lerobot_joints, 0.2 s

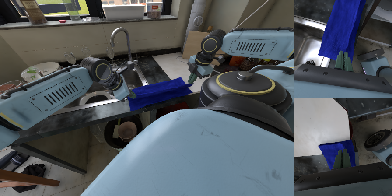R joints 76 133 -84 128 90 -73 -60, 149 -572 774, 14 -10 -98, -81 55 -17, 3. L joints 85 -20 -90 68 94 -59 -36, 329 -304 771, -12 -53 -84, -86 48 -18, 3. Torso joints 73. Camera 69 -65 1107, 42 -56 -71, -80 -60 0
{"right_j1.pos": 76.3, "right_j2.pos": 132.9, "right_j3.pos": -83.8, "right_j4.pos": 127.6, "right_j5.pos": 89.7, "right_j6.pos": -72.7, "right_j7.pos": -59.7, "right_grip.pos": 2, "left_j1.pos": 85.4, "left_j2.pos": -19.8, "left_j3.pos": -89.6, "left_j4.pos": 68.1, "left_j5.pos": 94.3, "left_j6.pos": -58.9, "left_j7.pos": -36.4, "left_grip.pos": 2, "t1.pos": 73.2}

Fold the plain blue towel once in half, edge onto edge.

{"right_j1.pos": 77.2, "right_j2.pos": 133.8, "right_j3.pos": -87.2, "right_j4.pos": 128.9, "right_j5.pos": 87.7, "right_j6.pos": -71.0, "right_j7.pos": -59.2, "right_grip.pos": 2, "left_j1.pos": 84.5, "left_j2.pos": -19.7, "left_j3.pos": -90.8, "left_j4.pos": 68.7, "left_j5.pos": 94.1, "left_j6.pos": -59.6, "left_j7.pos": -36.3, "left_grip.pos": 1, "t1.pos": 71.8}
